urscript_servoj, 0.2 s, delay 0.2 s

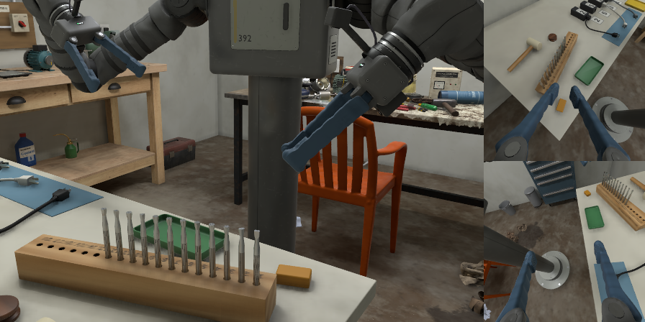R joints 17 52 6 125 -112 118 -71, 386 -238 252, 4 74 -67, 98 -16 -12, 124. L joints 58 50 -48 87 122 -84 157, 635 228 196, 26 -64 -72, -95 -32 -6, 25. Camera 1197 368 367, -89 -35 -30, -36 93 0
servoj([0.2957, 0.9161, 0.1088, 2.1738, -1.9513, 2.0563, -1.2314]) # right
rq_move(0) # right
servoj([1.0200, 0.8737, -0.8349, 1.5157, 2.1318, -1.4747, 2.7384]) # left
rq_move(205) # left

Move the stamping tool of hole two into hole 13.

servoj([0.2924, 0.9145, 0.1128, 2.1744, -1.9500, 2.0553, -1.2318]) # right
servoj([1.2138, 0.5202, -0.9042, 0.9089, 2.1677, -1.6712, 2.5351]) # left
